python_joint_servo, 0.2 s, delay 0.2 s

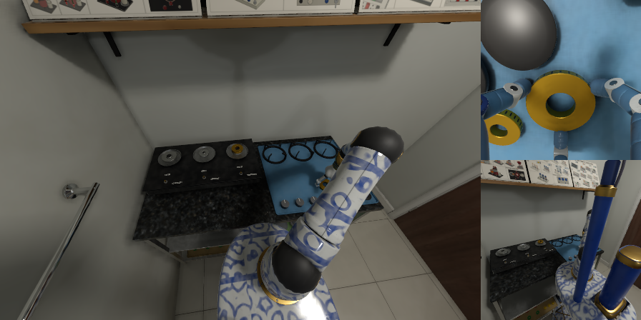R joints 50 49 4 90 -5 40 -76, 414 -379 19, 0 -1 -100, 84 55 0, 73, tips 0 -45 146, 38 22 146, -38 22 147. Torso joints 580. Base. Camera 17 141 761, 64 -9 -76, -13 -99 0
arm.servo_j([0.867, 0.861, 0.072, 1.573, -0.092, 0.706, -1.329])
arm.gripper.move(0.073)
arm.move_thumb(0.000, -0.045, 0.146)
arm.move_index(0.038, 0.022, 0.146)
arm.move_middle(-0.038, 0.022, 0.147)
torso.move(0.580)
base.move(0.000, 0.000, 0.000)

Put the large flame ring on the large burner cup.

arm.servo_j([0.789, 0.740, 0.066, 1.650, -0.074, 0.748, -1.222])
arm.gripper.move(0.057)
arm.move_thumb(0.000, -0.033, 0.144)
arm.move_index(0.024, 0.014, 0.143)
arm.move_middle(-0.024, 0.014, 0.144)
